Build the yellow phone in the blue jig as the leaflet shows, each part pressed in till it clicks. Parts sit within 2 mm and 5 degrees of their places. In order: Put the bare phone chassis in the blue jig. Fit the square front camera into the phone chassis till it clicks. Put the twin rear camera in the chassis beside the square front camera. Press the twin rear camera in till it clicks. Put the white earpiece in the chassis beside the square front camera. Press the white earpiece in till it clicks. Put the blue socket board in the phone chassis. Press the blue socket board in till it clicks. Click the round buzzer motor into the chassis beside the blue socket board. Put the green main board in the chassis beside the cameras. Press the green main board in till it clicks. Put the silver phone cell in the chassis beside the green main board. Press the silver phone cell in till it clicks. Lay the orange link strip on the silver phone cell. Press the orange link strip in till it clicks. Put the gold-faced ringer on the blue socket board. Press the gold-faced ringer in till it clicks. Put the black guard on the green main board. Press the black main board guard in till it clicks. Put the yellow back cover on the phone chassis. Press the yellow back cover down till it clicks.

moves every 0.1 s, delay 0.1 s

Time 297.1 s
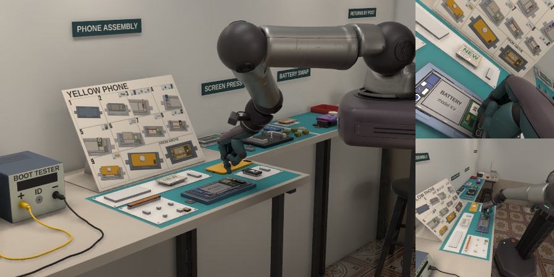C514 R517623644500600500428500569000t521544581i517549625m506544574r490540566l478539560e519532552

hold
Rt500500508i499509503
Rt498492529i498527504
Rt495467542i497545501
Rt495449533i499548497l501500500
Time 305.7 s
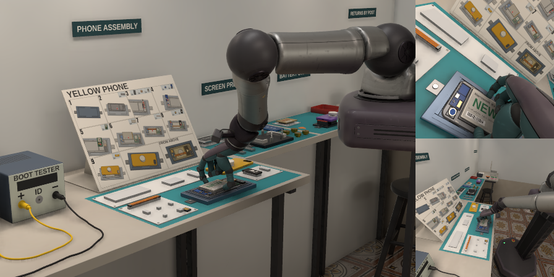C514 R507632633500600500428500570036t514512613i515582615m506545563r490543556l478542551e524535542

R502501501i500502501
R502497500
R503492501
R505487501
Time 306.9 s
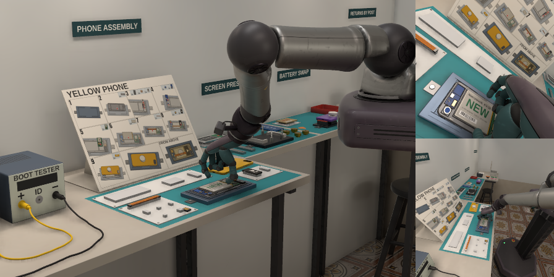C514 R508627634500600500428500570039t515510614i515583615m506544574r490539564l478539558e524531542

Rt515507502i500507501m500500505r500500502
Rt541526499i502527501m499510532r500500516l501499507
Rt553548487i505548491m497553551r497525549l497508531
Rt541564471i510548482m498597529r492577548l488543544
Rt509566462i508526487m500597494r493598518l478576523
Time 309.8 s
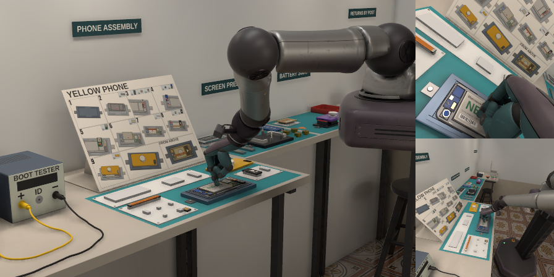C514 R507629635498600500429498570000t521543580i518542622m506544575r490540566l477538560e524534542

R505497496i498509503
R504487497i499507503
R503480499i499505502
R502479501i499503501
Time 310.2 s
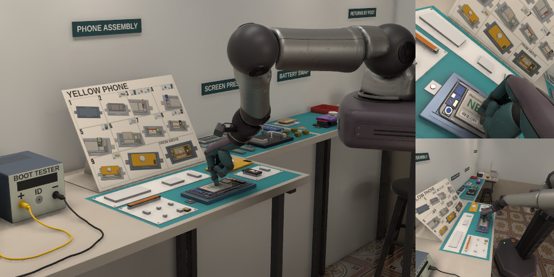C514 R508628633500600500428500570000t521544580i517550625m506544575r490540566l477538560e524532542

Ri500498500
Ri500497499
hold
Ri500499500
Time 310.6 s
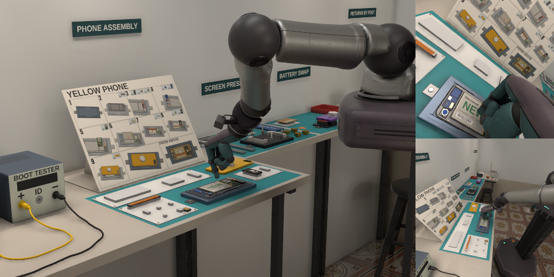C514 R508623634500600500428500570000t521544580i517549625m506544575r490540566l477538560e525527541

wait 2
Rt500500508i499508502
Rt498492529i498527504
Rt496467542i497546502l501500500
Rt495449533i499549497
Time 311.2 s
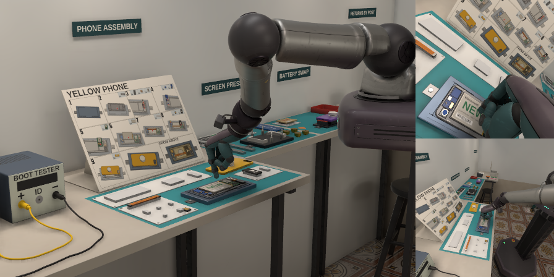C514 R508623634500600500428500570000t521544591i516556627m506544575r490540566l477538560e525527542

Rt496454515i500535495
Rt498472500
hold
Rl501501500
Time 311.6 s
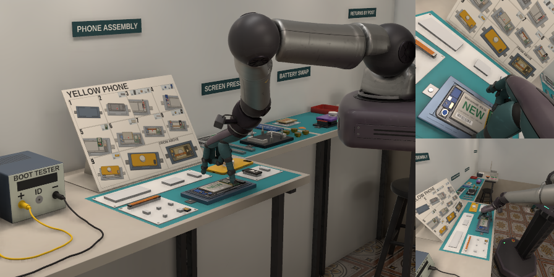C514 R508623634500600500428500570067t515491624i515604624m506544575r490540566l478538560e525527542

R499500500t500508501i500494502
R490499496t500515501i500489502
R478499490t500515497i500488501
R463499483t500512493i500489497
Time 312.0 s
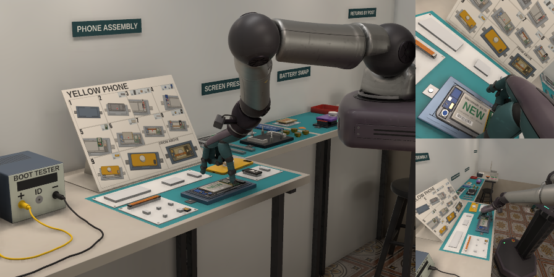C514 R508623633500600500428500570060t515497624i515599626m506544575r490540566l479539560e525527541

R450500477t501512485i500490491
R441501473t501510486i501487483
R436502471t501511489i501489485
R434504470t501515495i501490491
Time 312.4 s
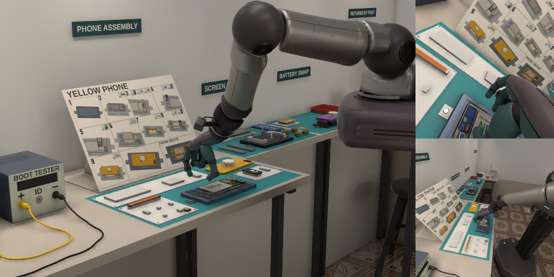C514 R494623627500600500428500570034t516514611i516582616m506544575r490540566l479539560e526521540

R434506470500499500500i501490498
R438508472t501506500i501494500
R445510475t499497499i500499499m500500498r500500499l500500499
R457513481t500495500i501496500m500500499r501500500l500499500
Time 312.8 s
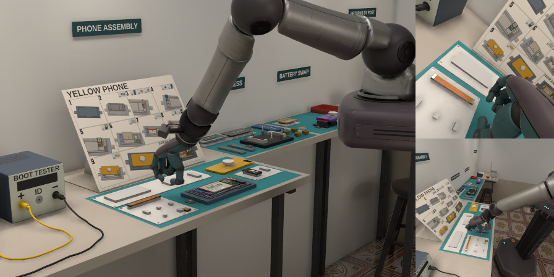C514 R474626618501600500428501569014t517528606i517570608m506544575r490540566l479539560e526512546

R470515487t500499500i500495500l500499500
R483512493t500502500r500500501
Rt500504500l500501500
Rt500501500
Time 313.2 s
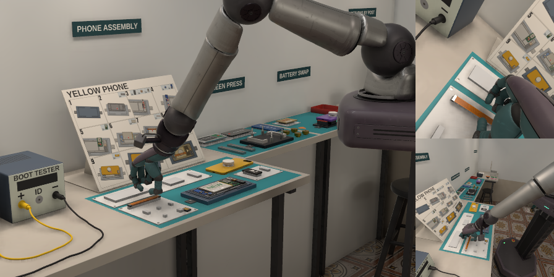C514 R462630612501600500428501569015t517525606i517566608m506544574r491540566l479538560e522509557

Rt500502499i500497499m500500499r500500499l500501499
Rt500502500i500499500m500500501r500499500l501500500
Rt500501500i500498500m500500501r500500499
Ri500501500r500500501
R502504500t501501500
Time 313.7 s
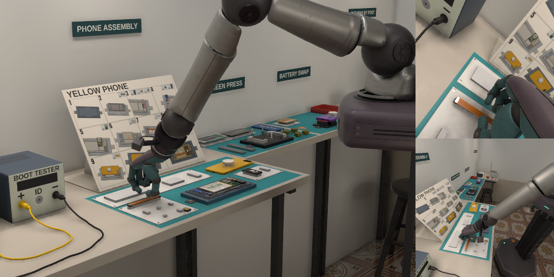C514 R461631612500600500428501569011t517528606i518564608m506544574r490540566l479539560e522509558

R502508500
R501511500
R501511500
hold
